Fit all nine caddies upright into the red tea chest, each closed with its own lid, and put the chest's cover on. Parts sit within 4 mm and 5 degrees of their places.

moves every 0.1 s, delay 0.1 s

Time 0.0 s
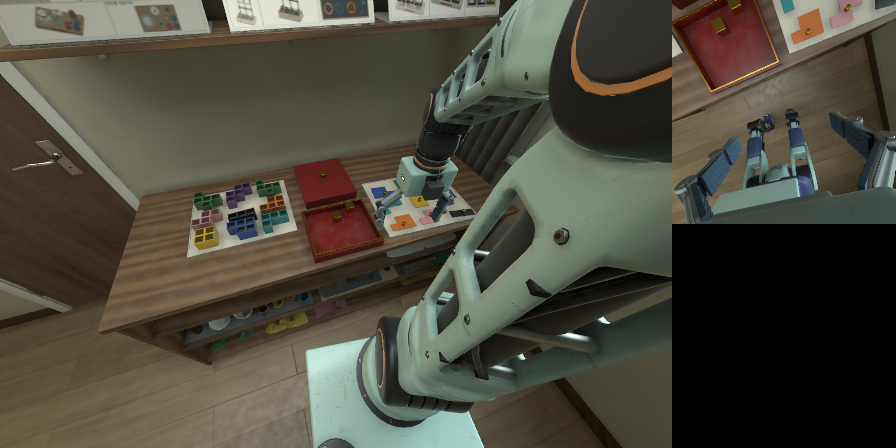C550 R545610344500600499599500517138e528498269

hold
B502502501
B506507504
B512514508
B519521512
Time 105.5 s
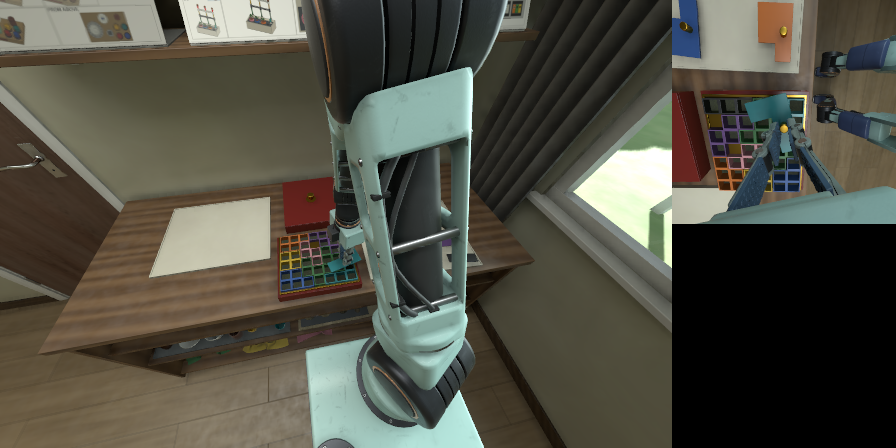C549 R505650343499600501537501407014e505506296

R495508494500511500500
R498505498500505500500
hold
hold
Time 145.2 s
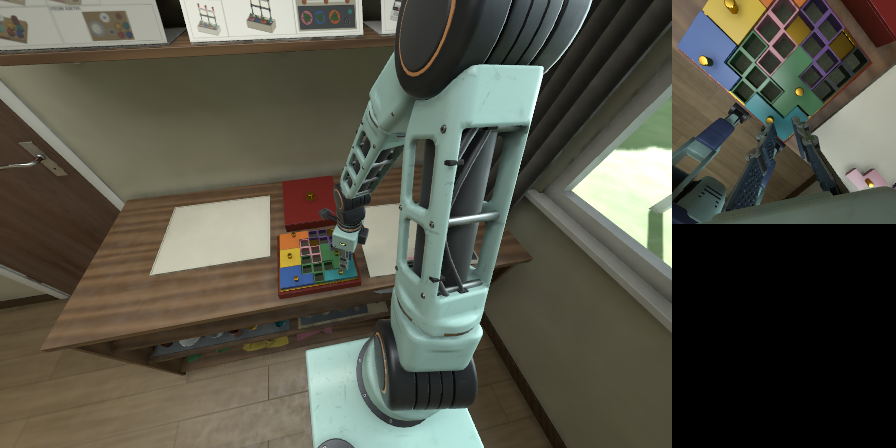C549 R511655345500600500535501594029e523507305

R560505516
R560505516
R560505516501501499500
R560505516
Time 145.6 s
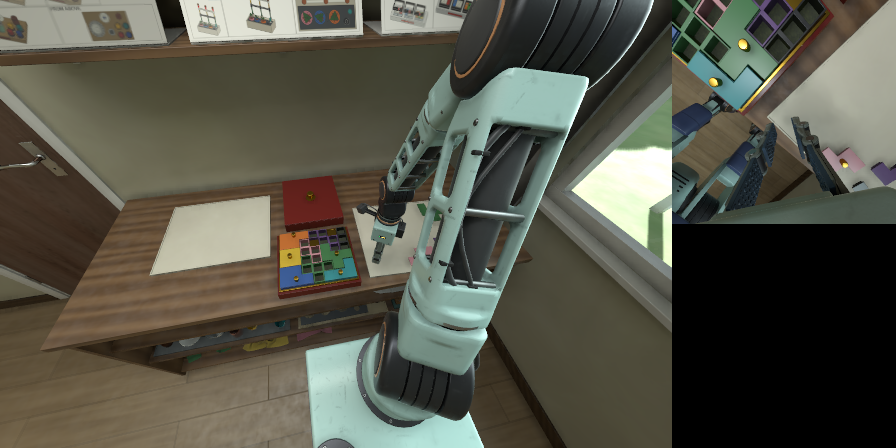C550 R537657352499600499536501593029e537510309

R561505516
R559505516
R558505516500501499500
R552506514
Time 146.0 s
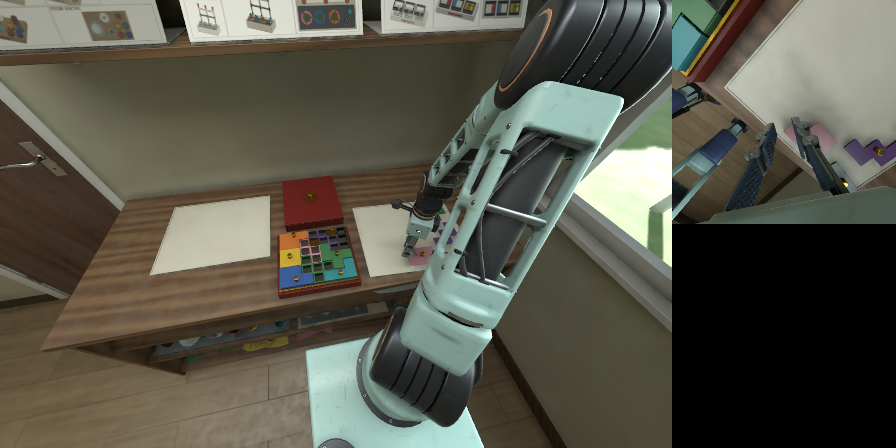C550 R563660359499600500537500593029e551515312

R542508511
R527509507
R514508504
R506505502
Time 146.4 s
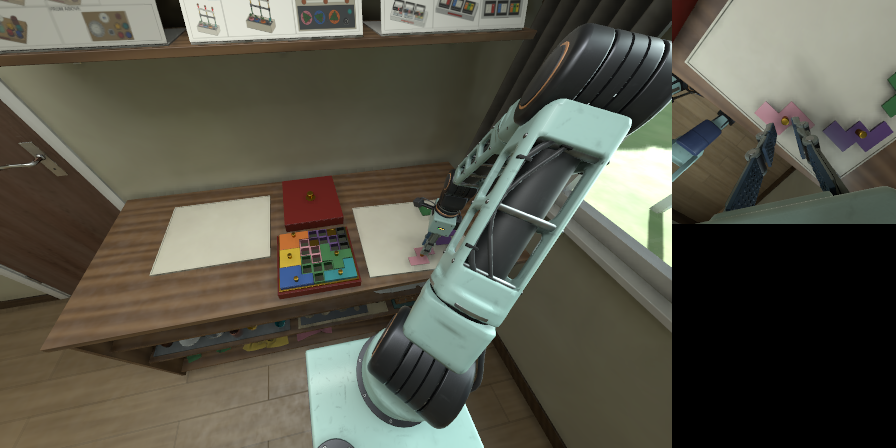C550 R579663362499600500537501593029e562521314

hold
hold
hold
hold
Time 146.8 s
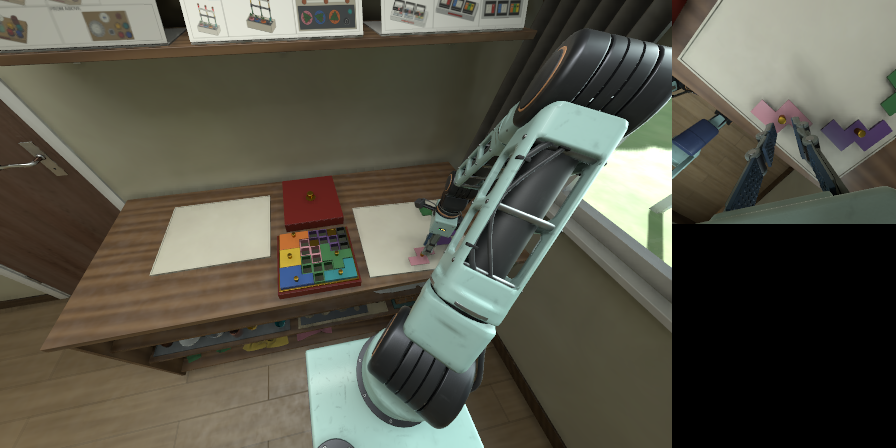C550 R580664363500600500538500593029e563522315

R497506500
R495513500
R497517500
R499515499
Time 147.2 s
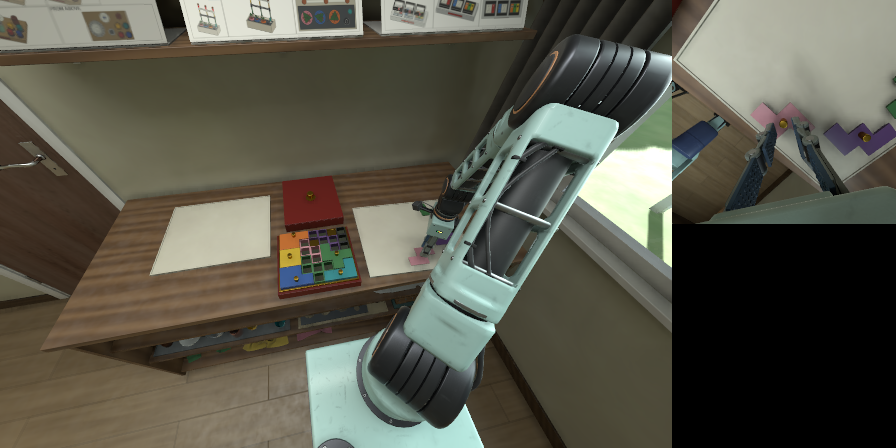C550 R579668363500600500537500593029e563523317

R500510500
R500506500
hold
hold
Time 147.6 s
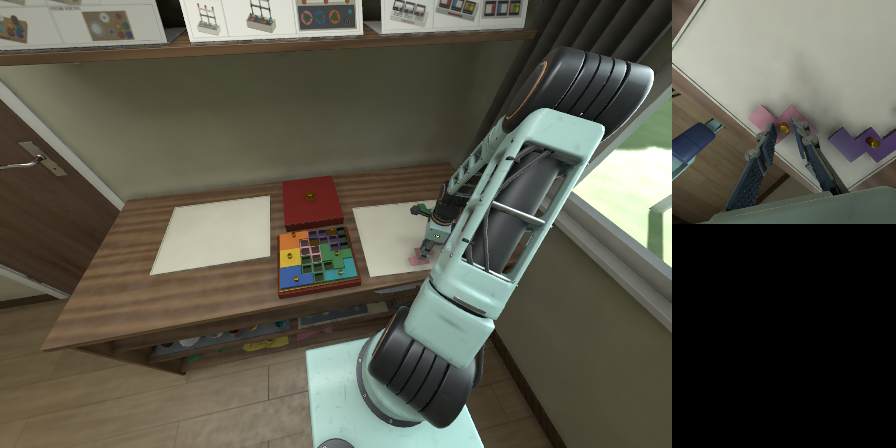C550 R579672363500600500538500593029e564526319

R500500500500500500471
hold
R500500500
hold
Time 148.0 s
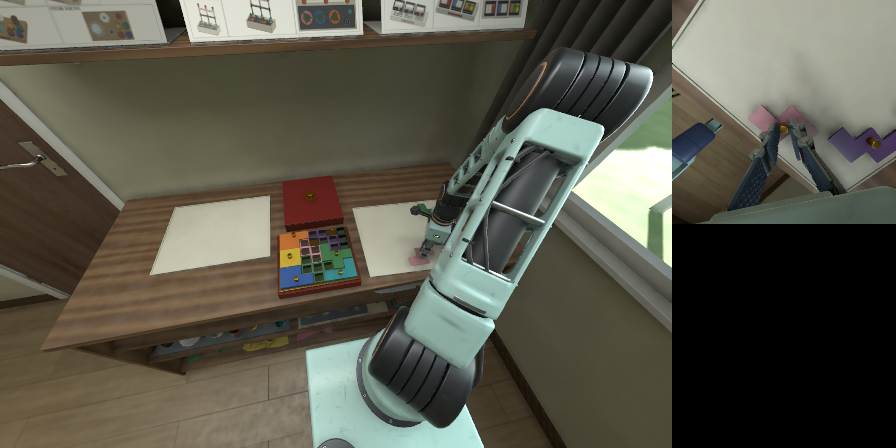C550 R579672363500600500538500593015e564527320

hold
hold
hold
hold
R500489500
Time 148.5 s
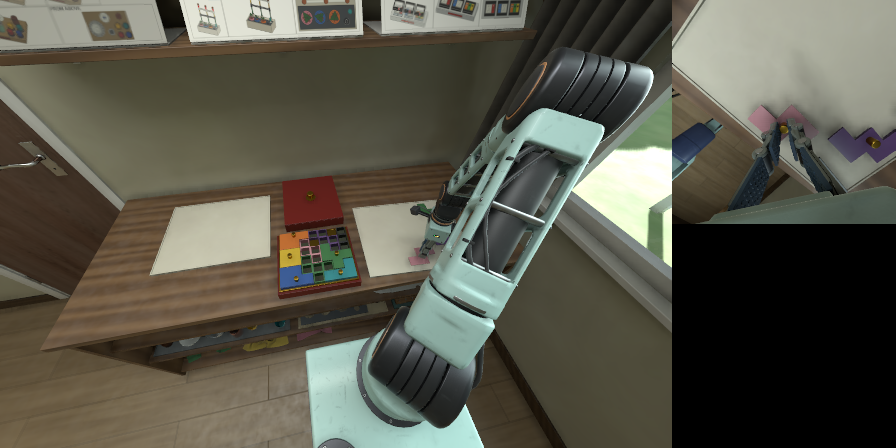C550 R579672363500600500538500593014e564526320

R500476500
R500465499
R497460500500501500500
R485460500500506500500
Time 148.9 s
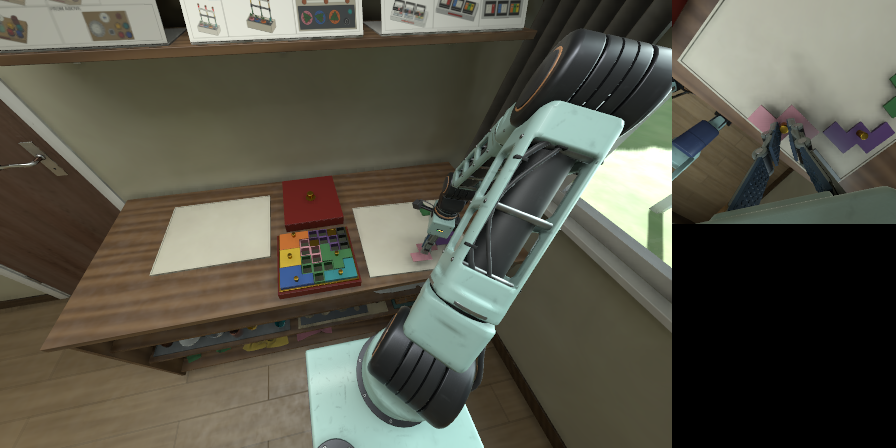C550 R579663362500600500538500593014e562521314

R471467499500513500500
R454482500500519500500
R443495501499524501500
R438501501499527501500
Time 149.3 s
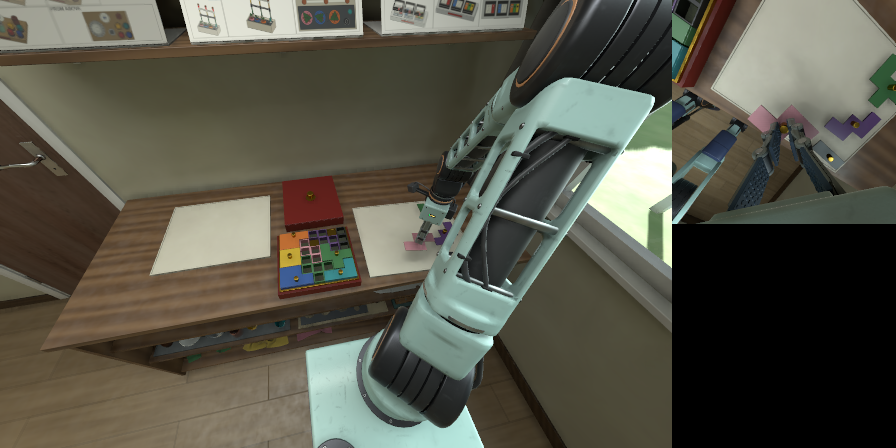C549 R567649363501600501554499584014e550512308

R436501500500527501500
R436500499501527501500
R438501499500527501500
R437501500500528501500
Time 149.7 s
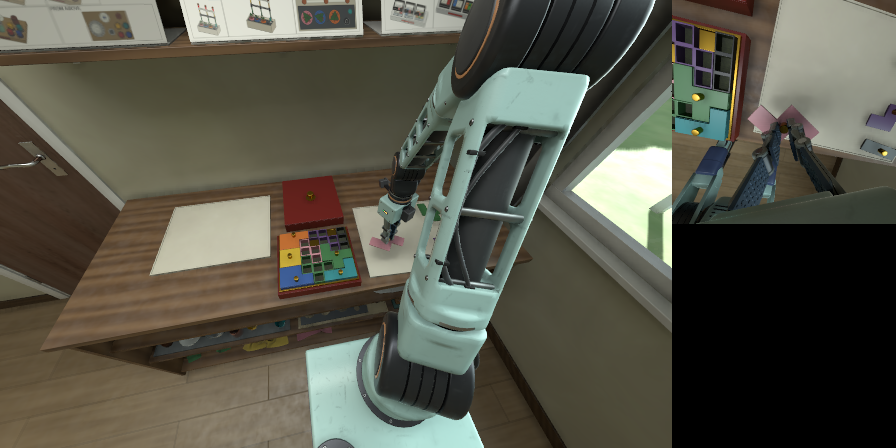C549 R539649363501600500583499556014e535509309

R437501500500527501500
R437500500500527501500
R436500500500528501500
R436500500500527501500
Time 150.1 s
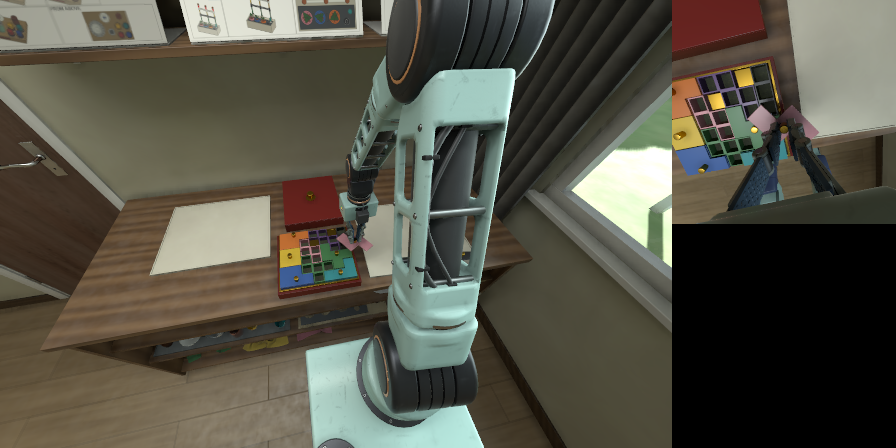C549 R512649363501600500598499518014e520510310

R439501499500526502500
R445502500500524501500
R455504500500520501500
R470507500500513501500
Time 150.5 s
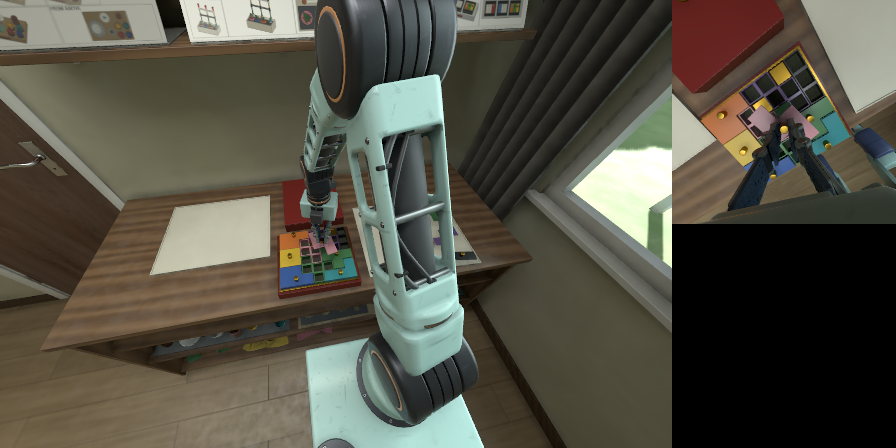C549 R486650363501600500598499479014e505513310

R484508500500507501500
R494505500501503501500
hold
hold
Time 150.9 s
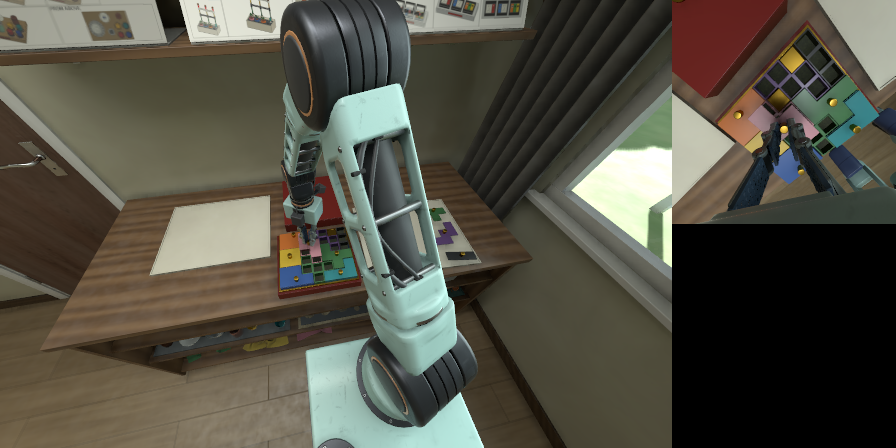C550 R477653363501600500594500466014e500515311

hold
hold
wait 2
R501511500
R501520499500501500500
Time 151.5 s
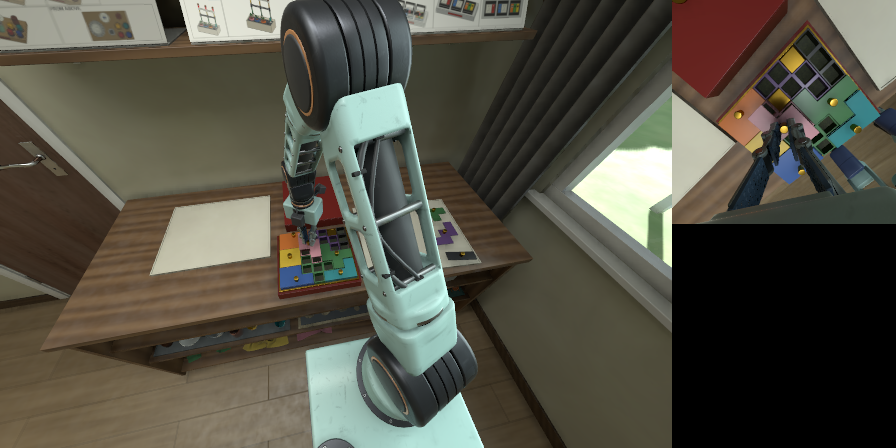C550 R477653363500600500594500466014e500515311

R500519499
R500512499
R501508500
R501506501
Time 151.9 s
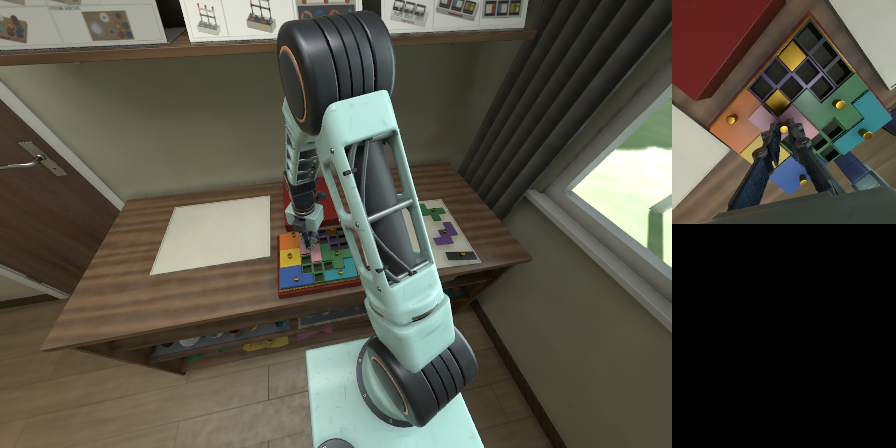C549 R477660363500600500594500466014e498519315

R500504501
R500503501
hold
hold
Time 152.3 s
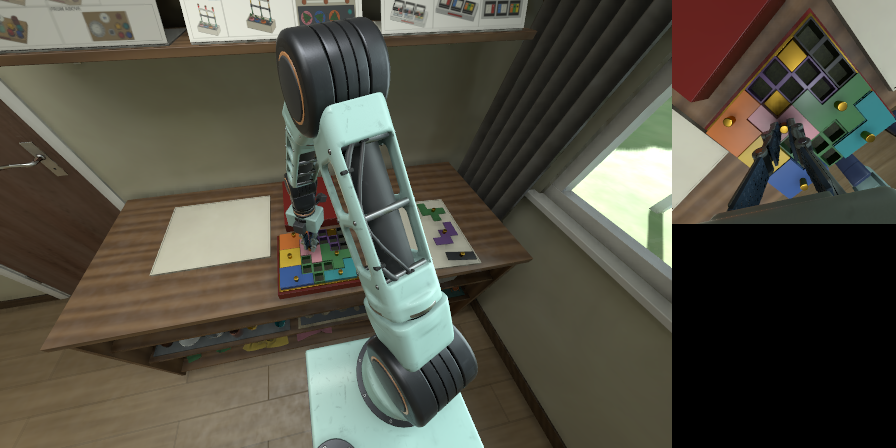C549 R477661363500600500594500466014e497520317

R500502501500500500515
hold
hold
R500500500
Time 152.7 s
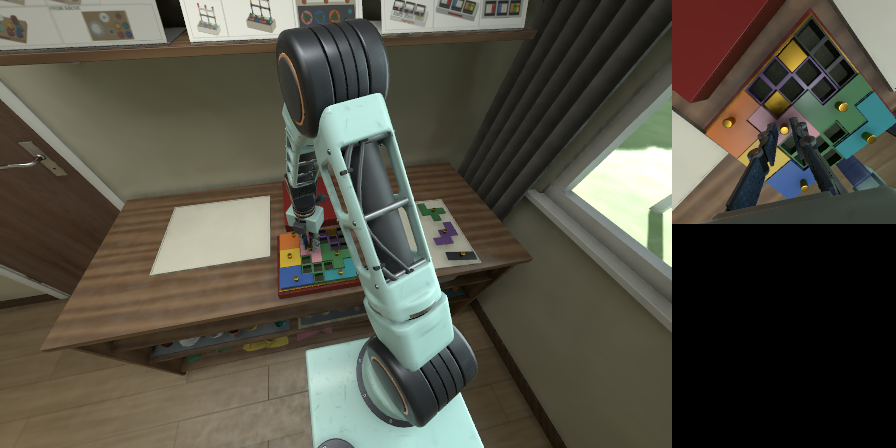C550 R477662363501600500594500466029e497520316

hold
hold
R500489500
R503478501
R519475504
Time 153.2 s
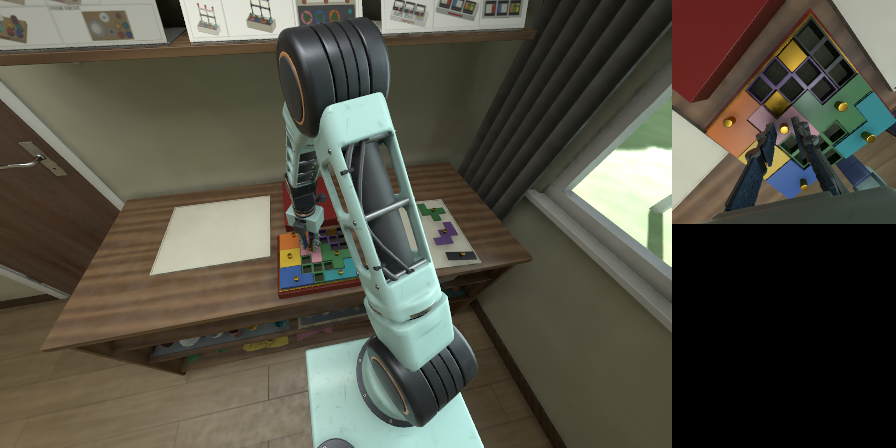C550 R477660363500600500594500466029e498519315

R538481508
R552491511
R559500513500501500500
R562505513
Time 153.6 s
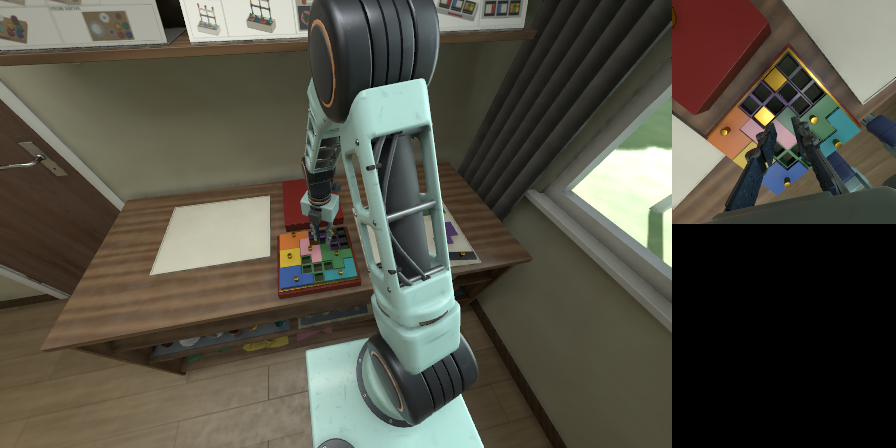C549 R491652367500600500594500466029e507514313

R563505513
R562505513
R563505513500501499500
R562505513
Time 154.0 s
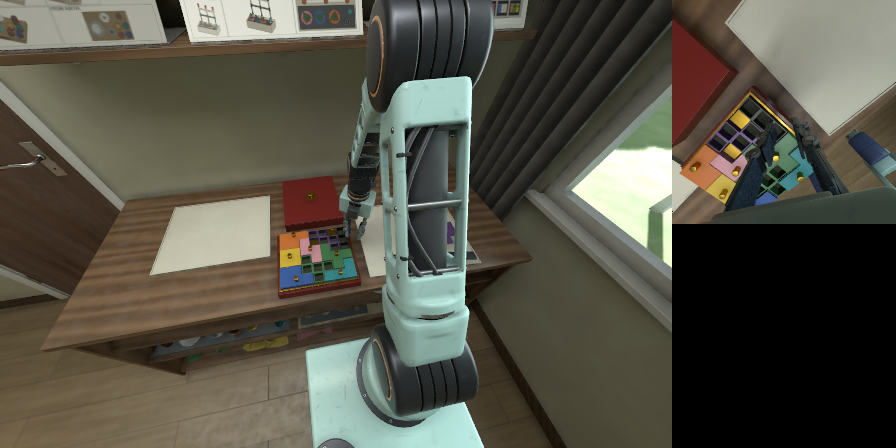C549 R519654372500600500594501465029e520515317

R562504513
R561505513
R562505513500501499500
R562505513
